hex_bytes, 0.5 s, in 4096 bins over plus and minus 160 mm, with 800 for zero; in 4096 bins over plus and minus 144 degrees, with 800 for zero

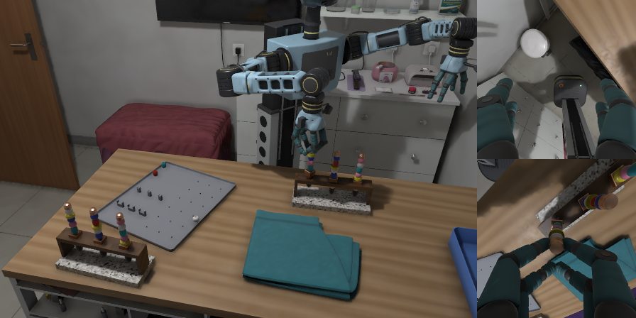R 212 605 1051, 0 100 0, 66 1 -75, 11, tips 19 -13 130, 19 14 130, -19 5 128, -19 -8 128. L 726 517 1293, 0 100 0, -84 0 -55, 112, tips 19 66 131, 19 -66 131, -19 -66 131, -19 66 131. Base. Camera 1657, 0 52 86, 100 0 0

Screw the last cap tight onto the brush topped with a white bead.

7DA81D8A0800800800FFF800800800800800800800800800800800800800800800800800800000800800800800800800800800800800800800800800800
